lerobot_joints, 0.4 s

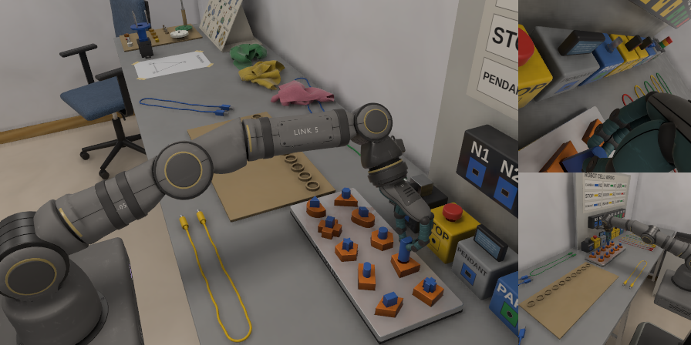R joints -7 69 -37 28 -2 76 69, 654 -125 87, -5 -2 -100, 26 -96 1, 7, tips 13 29 104, 20 48 105, 5 49 105. Torso joints 525. Base. Camera 250 -577 635, 25 79 -56, 93 -35 -7
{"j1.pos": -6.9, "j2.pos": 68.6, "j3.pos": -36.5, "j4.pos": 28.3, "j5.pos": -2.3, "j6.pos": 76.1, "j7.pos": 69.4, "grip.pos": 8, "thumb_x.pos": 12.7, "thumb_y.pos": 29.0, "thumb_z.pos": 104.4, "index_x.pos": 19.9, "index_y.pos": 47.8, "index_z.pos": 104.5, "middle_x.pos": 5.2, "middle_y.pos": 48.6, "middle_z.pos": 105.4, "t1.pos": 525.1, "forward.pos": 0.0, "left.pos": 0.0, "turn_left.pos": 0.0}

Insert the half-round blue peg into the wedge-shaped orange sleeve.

{"j1.pos": -7.5, "j2.pos": 68.9, "j3.pos": -36.5, "j4.pos": 30.3, "j5.pos": -2.4, "j6.pos": 74.2, "j7.pos": 70.1, "grip.pos": 0, "thumb_x.pos": 12.8, "thumb_y.pos": 39.0, "thumb_z.pos": 101.4, "index_x.pos": 19.1, "index_y.pos": 44.1, "index_z.pos": 103.1, "middle_x.pos": 4.9, "middle_y.pos": 41.7, "middle_z.pos": 102.5, "t1.pos": 525.1, "forward.pos": 0.0, "left.pos": -0.2, "turn_left.pos": 0.0}
